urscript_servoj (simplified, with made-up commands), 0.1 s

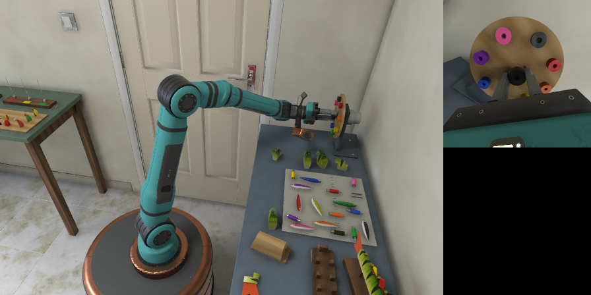R joints -47 12 107 64 -52 64, 742 496 170, 100 3 1, 0 -43 90, 33. Base. Camera 518 -733 875, -18 77 -61, 97 22 0
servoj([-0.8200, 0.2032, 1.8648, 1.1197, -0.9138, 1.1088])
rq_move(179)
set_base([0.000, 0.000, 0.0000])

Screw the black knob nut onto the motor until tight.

servoj([-0.8207, 0.2024, 1.8610, 1.1328, -0.9065, 1.0948])
rq_move(255)
set_base([0.000, 0.000, 0.0001])
